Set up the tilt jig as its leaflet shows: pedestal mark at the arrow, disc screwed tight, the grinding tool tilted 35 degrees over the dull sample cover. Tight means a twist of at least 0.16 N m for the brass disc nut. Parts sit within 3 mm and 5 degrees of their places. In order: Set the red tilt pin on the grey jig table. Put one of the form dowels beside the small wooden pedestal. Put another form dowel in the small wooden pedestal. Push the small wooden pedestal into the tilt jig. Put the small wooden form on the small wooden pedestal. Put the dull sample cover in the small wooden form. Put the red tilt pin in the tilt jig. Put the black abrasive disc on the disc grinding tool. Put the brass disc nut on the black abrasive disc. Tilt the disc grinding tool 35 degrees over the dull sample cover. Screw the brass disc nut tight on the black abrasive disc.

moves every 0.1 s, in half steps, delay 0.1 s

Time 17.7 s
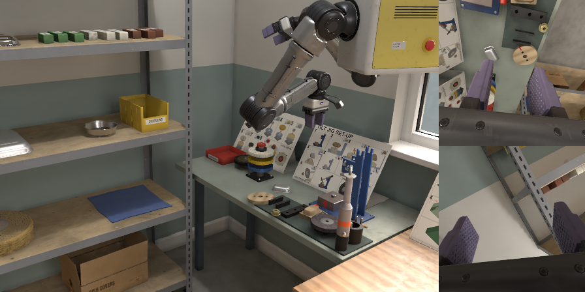C519 R552551745420549535445465424094e652582722 L596631689500600500420500440045e535605638

R500554500e504550498 L500554500e500544497
R500550500e503546500 L500550500e500544497
R500546500e501544498 L500546500e500544500
R500544500e500544500 L500544500e500544500
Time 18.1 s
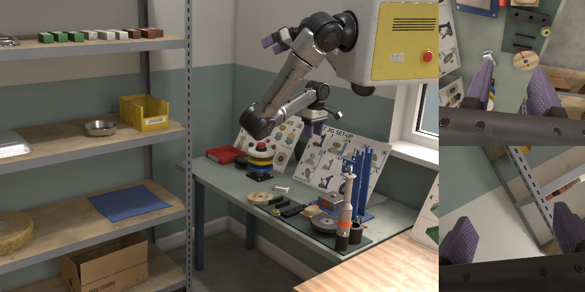C519 R552562745420549535445465424094e653592721 L596641689500600500420500440045e535615638

R500544500e500546500 L500544500e500544500
R500540500e499542502 L500540500e500544500
R500540500e500542500 L500540500e500544500
R500544500e500544500 L500544500e500542500
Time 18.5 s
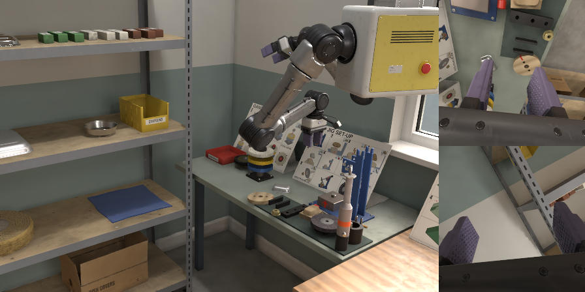C519 R552571745420549535445465424094e652601721 L596650689500600500420500440045e535624638

R500546500e501544498 L500546500e500542500
R500542500e500542500 L500540500e500542500
R500540500e499540502 L500538500e502542501
R500538500e499540502 L500540500e500542503
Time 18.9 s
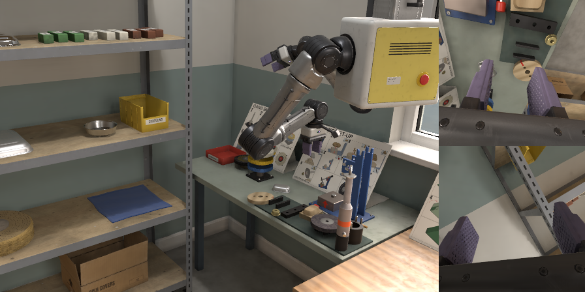C519 R552580745420549535445465424094e653610721 L596659689500600500420500440045e535633638

R500542500e500542500 L500544500e499544502
R500544500e500544500 L500544500e500544500
R500544500e500544500 L500542500e500544500
R500542500e500544500 L500542500e500544500
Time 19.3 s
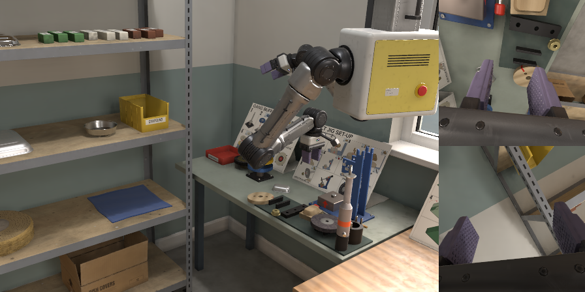C519 R552589745420549535445465424094e652619721 L596668689500600500420500440045e535642638

R500538500e499540502 L500538500e500544503
R500528500e496534505 L500530500e501540506
R500518500e498522503 L502518501e500526503
Re498510499
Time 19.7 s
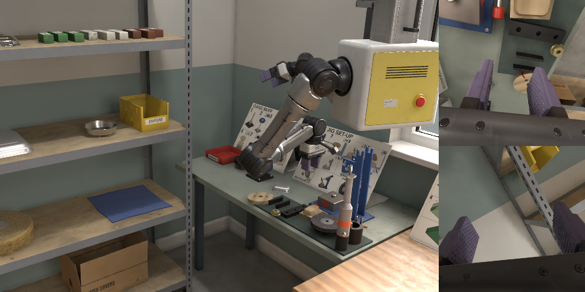C519 R552596745420549535445465424094e652626722 L596676689500600500420500439045e535650639

hold
R500502500
hold
hold
L503534500500500500485
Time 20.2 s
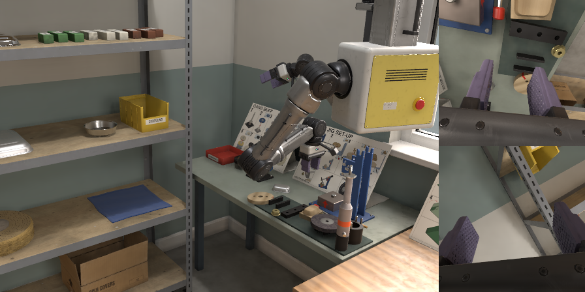C519 R552597745420549535445465424094e652626722 L596676689500600500420500440045e535650639

L509566502500498500500
L516592502
L521598506500498500500
L524602508500498500500
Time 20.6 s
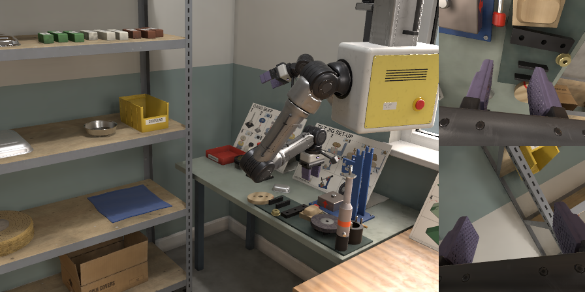C519 R552597745420549535445465424094e652626722 L598690690500600500421500439042e539652635

L527594511e532516501
L524574508501498498500
L516552509
L509528504
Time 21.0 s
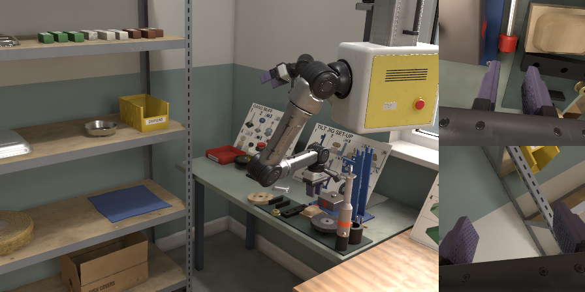C519 R552597745420549535445465424094e652626722 L603708692500600500422500438030e545655636

L503510502500500500500
L500500500
hold
hold
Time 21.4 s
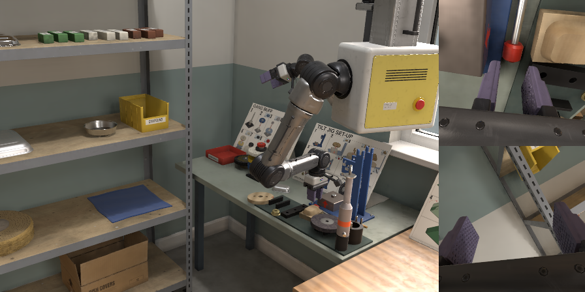C519 R552597745420549535445465424094e652626722 L604710692500600500422500437030e545656636

L499504502
L500508503
L501512506
L500512503
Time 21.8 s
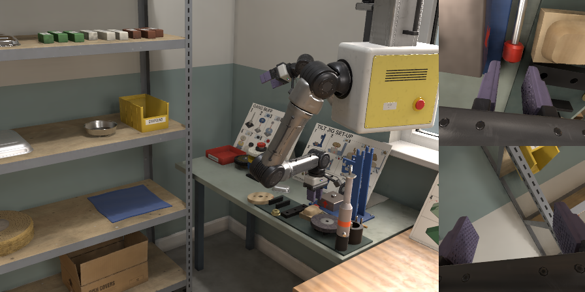C519 R552597745420549535445465424094e652626722 L604712692500600500422500438030e546656636

L499512502
L500512500
L500512500
L500512500
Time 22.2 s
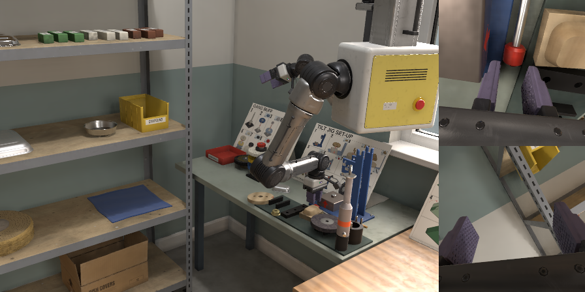C519 R552597745420549535445465424094e652626722 L604714693500600500422500437030e546656636

L500512500
L500512500
L501512498
L501512498
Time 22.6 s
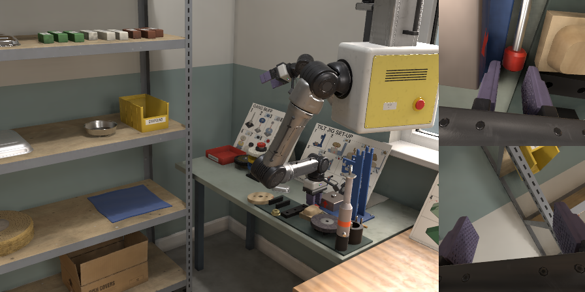C519 R552597745420549535445465424094e652626722 L604717693500600500422500437030e547656636

L500512500
L502510501
L502510501
L500512500
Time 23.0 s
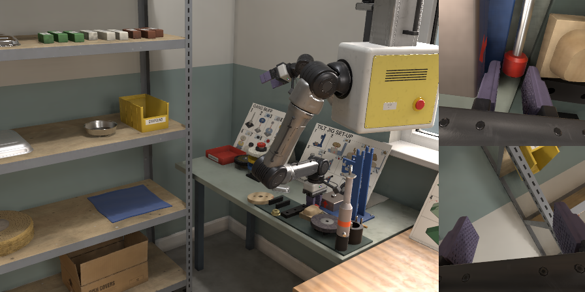C519 R552597745420549535445465424094e652626722 L604719693500600500422500437030e548657636

hold
L498504499
hold
hold
L500500500500500500470
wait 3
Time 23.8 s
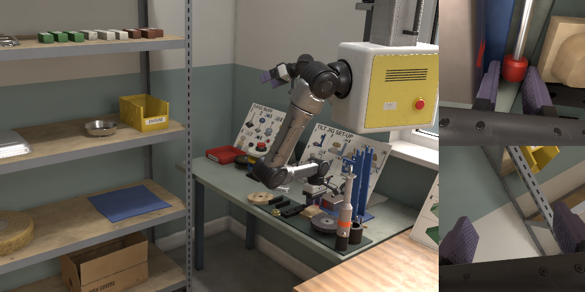C519 R552597745420549535445465424094e652626722 L604720693500600500422500437030e548657636

hold
hold
hold
hold
L499478502
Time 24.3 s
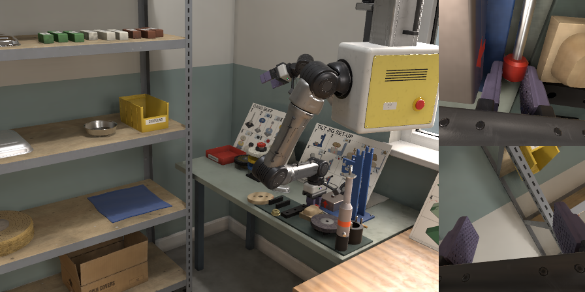C519 R552597745420549535445465424094e652626722 L604720693500600500422500438025e548657636

L495460506
L481462525500498500500e481490518
L465478549e481486531
L448488571500496500500e481484541
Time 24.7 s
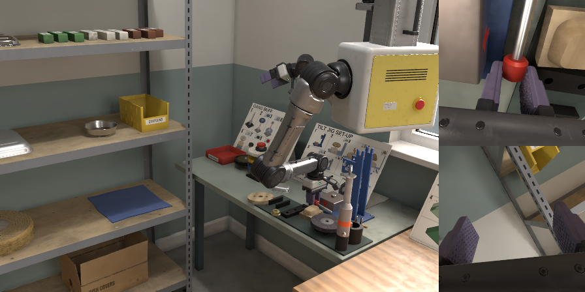C519 R552597744420549535445465424094e652626722 L601714696500600500422500437025e545655639

L441492581500496500500
L441496581500492500500
L447496576500484500500
L468498556500474500500
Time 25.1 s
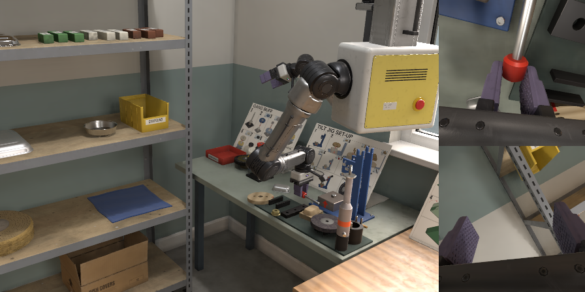C519 R552597745420549535445465424094e652626722 L589713712500600500426500433025e543652648

L485500536500468500500
L497502520502464501500
L500502513502464501500
L504502508500464500500
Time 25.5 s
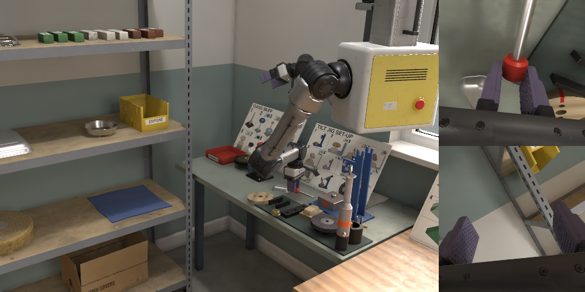C519 R552597745420549535445465424094e652626722 L586713719500600500443500418025e547653649

L504502508500464500500e516506499
L507504508500464500500
L507504508500466500500
L506508505500466500500
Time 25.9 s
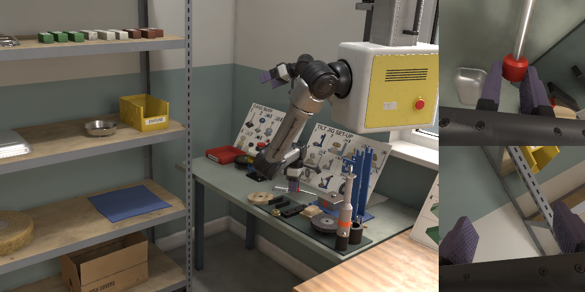C519 R552597745420549535445465424094e652626722 L587713721500600500467500406025e551655649

L506510505501468498500
L504518505501478498500
L502524504500488500500
L500518500
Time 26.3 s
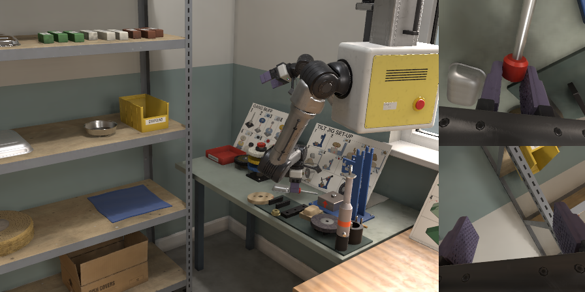C519 R552597745420549535445465424094e652626722 L588717722501600500485500401025e555657649

hold
L498500499
hold
L500502500
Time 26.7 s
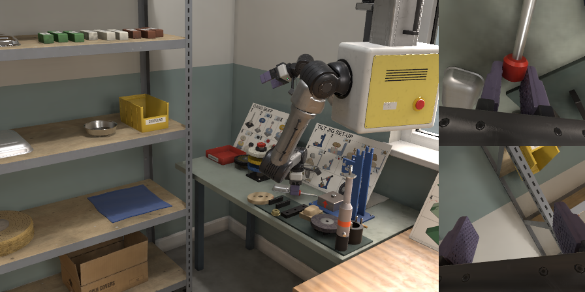C519 R552597745420549535445465424094e652626722 L588718722500600500487500401025e555657649

L500506500
L500508500500500497500
L500510500
L500510500500502497500
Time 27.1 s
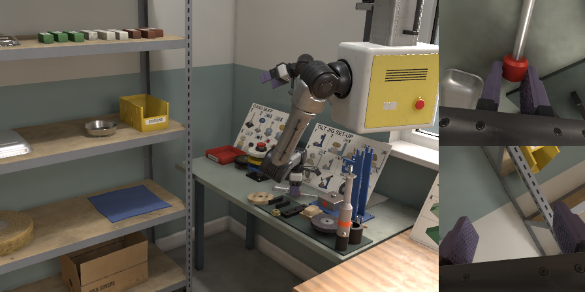C519 R552597745420549535445465424094e652626722 L588719722501600500486500401025e555657649

L502508501
hold
hold
L500500500
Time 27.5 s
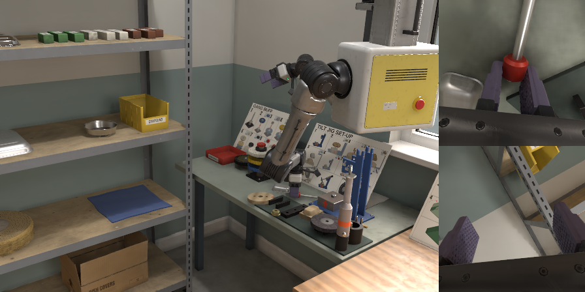C519 R552597745420549535445465424094e652626722 L588720722502600500486500401025e556657649

hold
hold
hold
L500500500500500500511
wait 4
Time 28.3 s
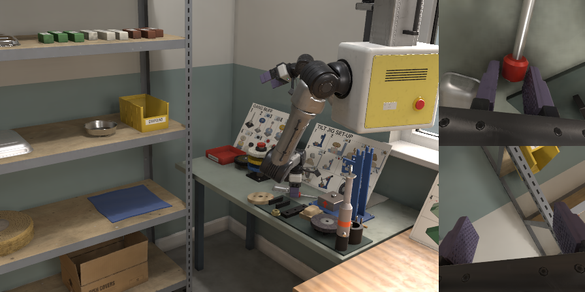C519 R552597745420549535445465424094e652626722 L588721722502600500486500401036e556657649

hold
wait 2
L498476499
L498452496500500500494
L496440479498500499500
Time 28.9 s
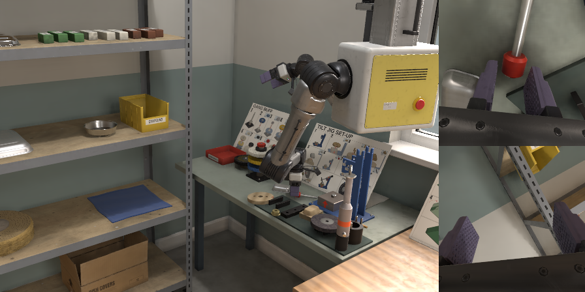C519 R552597745420549535445465424094e652626722 L588716722502600500486500401036e554656648

L494442458496502495500
L492446431496504492500
L494450410494506491500e453494429
L498456398494508488500e454490422
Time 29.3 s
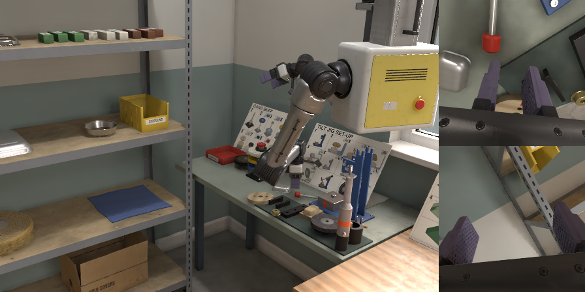C519 R552597745420549535446465424094e652626722 L587704709507600498483499401030e547656637

L503460394493508487500e459488418
L511466393492508484500e466488419
L520470392492508484500e472486418
L528476391493510482500e478484420
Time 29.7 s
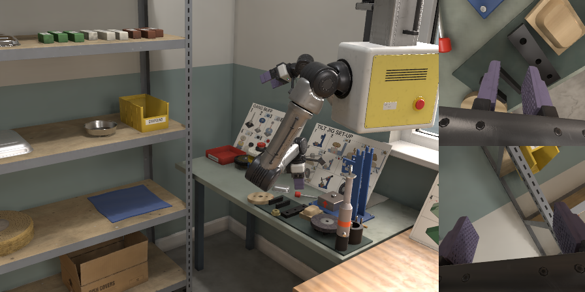C519 R552597745420549535445465424094e652626722 L589696687517598493477497403030e540653620

L537482392493510482500
L547492395492510481500
L555498401493510480500
R500500500 L565506409493510480500
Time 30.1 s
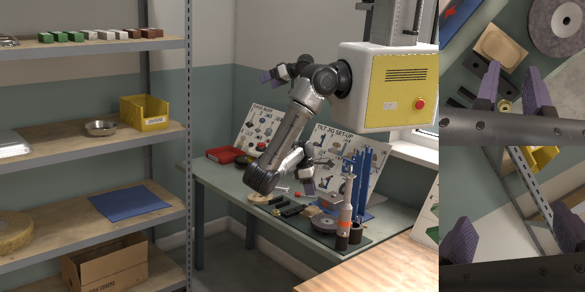C519 R552597745420549535446465424094e652626722 L599694665530595487470496405030e538650604

L575514419494510478500
L587524433494510478500
L593530448496510479500
L595536464496508482500
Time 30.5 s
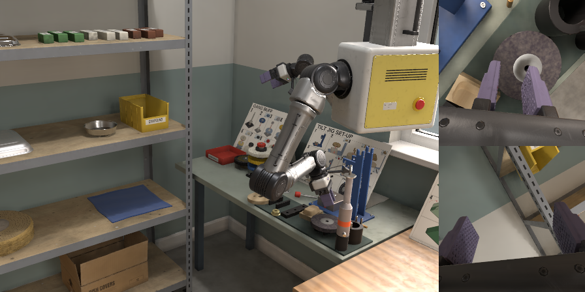C519 R552597745420549535445465424094e652626722 L616698651542589481462498407030e546651596

L593540480497506485500e555524507
L576534493497504488500
L552524497499504492500
L526512499
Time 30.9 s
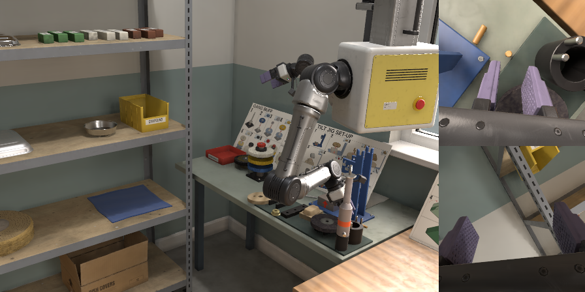C519 R552597745420549535445465424094e652626722 L632705648549584477459500409030e556656598

hold
hold
hold
hold
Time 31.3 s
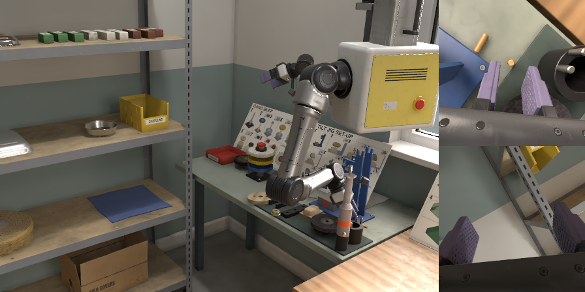C519 R552597745420549535445465424094e652626722 L633706648550584477458500409030e557656598

L508516496
L516532492
L520536490
L519530492
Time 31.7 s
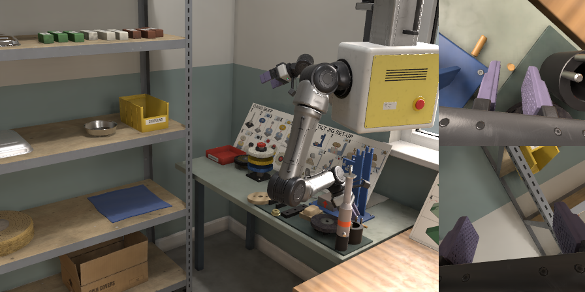C519 R552597745420549535445465424094e652626722 L636711647550584477458500409030e559657598

L515528494
L512524494
L508514496
L504504498
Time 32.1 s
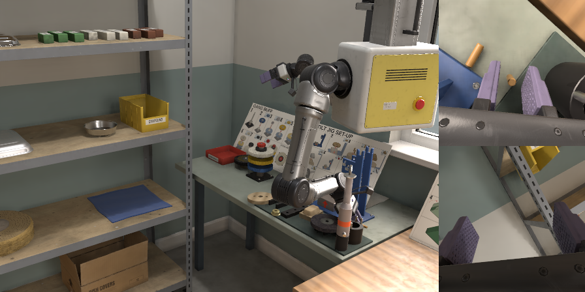C519 R552597745420549535445465424094e652626722 L638716646550584477458500409030e562657598

hold
L500500500500500500470
L500500500
hold
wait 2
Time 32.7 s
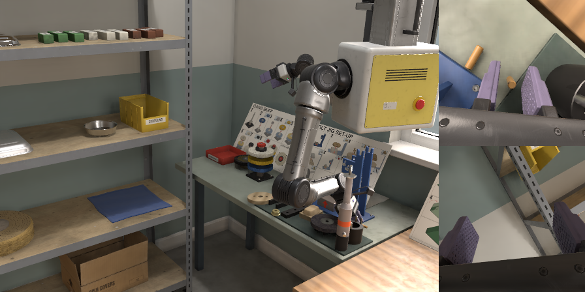C519 R552597745420549535445465424094e652626722 L639716646550584477458500409023e562657598

hold
hold
hold
hold
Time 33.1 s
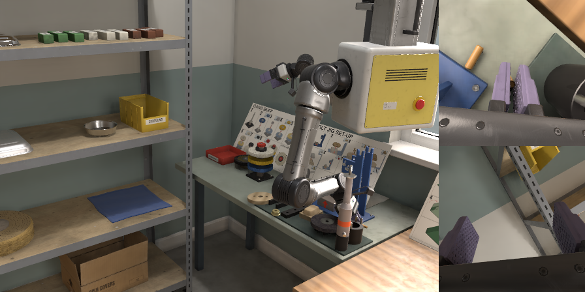C519 R552597745420549535445465424094e652626722 L638716646550584477458500409009e562657598

hold
L500476500
L497450500500498500500
L488434506499492502500
L475432513499486502500
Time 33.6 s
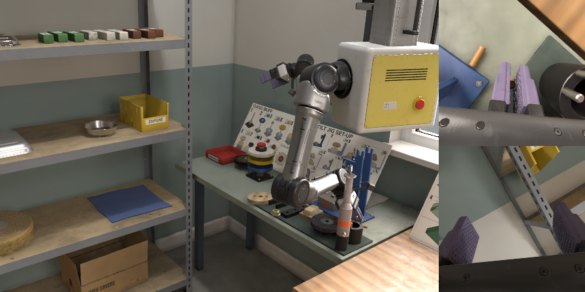C519 R552597745420549535445465424094e652626722 L637707646550584478461500408009e561657596

L455434526498476503500
L435442539496468505500
L423456552496466505500e458486496
L415468561498466503500
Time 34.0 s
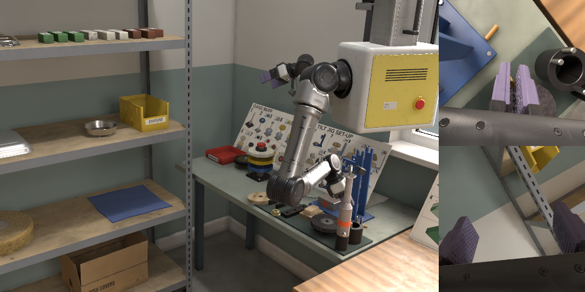C519 R552597744420549535445465424094e652626722 L625695653551585487480497402009e554654593

L412478566499468502500
L413486564499468502500
L415494566497470500500
L415498568497472500500
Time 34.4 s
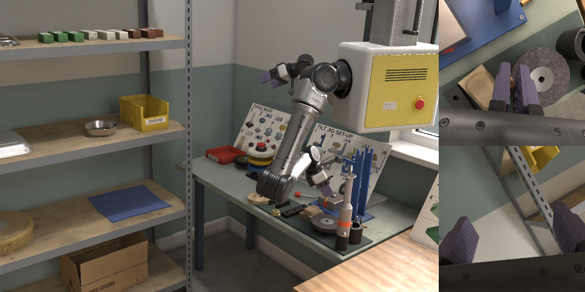C519 R552597744420549535445465424094e652626722 L607692667552585497503495400009e546651595

L414504570497474500500
L415508568498474499500
L417512570498474499500
L419516569498474499500
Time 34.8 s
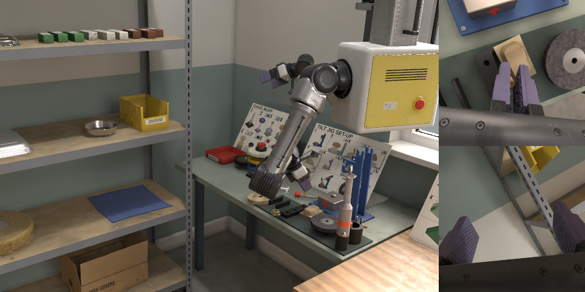C519 R552597745420549535445465424094e652626722 L589693681553585506522493403009e541650601

L420522572498474499500
L421526571498474499500
L424530570498476499500
L425534571500476497500
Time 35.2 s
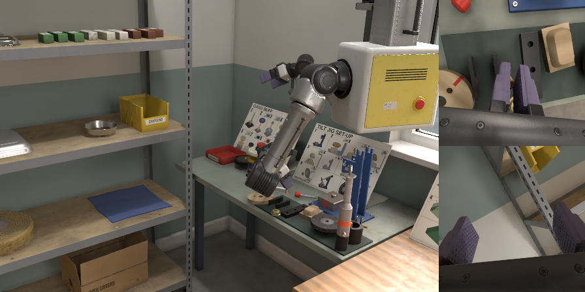C519 R552597745420549535445465424094e652626722 L572698696552584514539491408009e539652609

L431540568500478497500
L437542563498480496500
L451538551498484499500
L466526537500490500500
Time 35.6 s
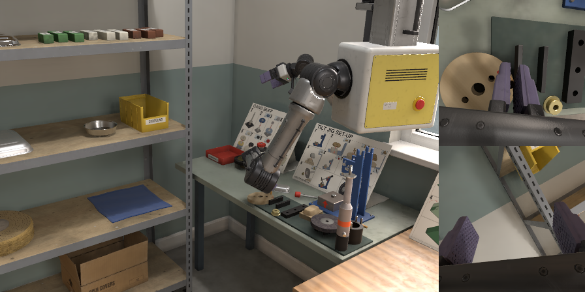C519 R552597745420549535445465424094e652626722 L559706709552583520551489415009e540653619

L484514518500494500500
hold
hold
L500500500
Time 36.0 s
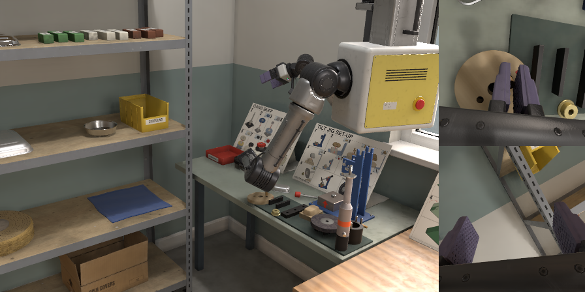C519 R552597745420549535445465424094e652626722 L557708711552583522554489416009e540654621

hold
L500502500502500497500
L501504498506500495500
L501508498
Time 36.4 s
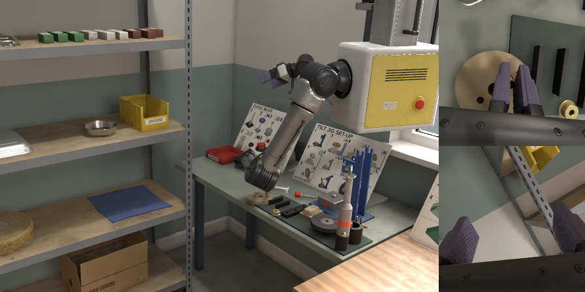C519 R552597745420549535445465424094e652626722 L557709711553581523553489416009e540654621

L501510498
L503512500
L503512500
L500500500
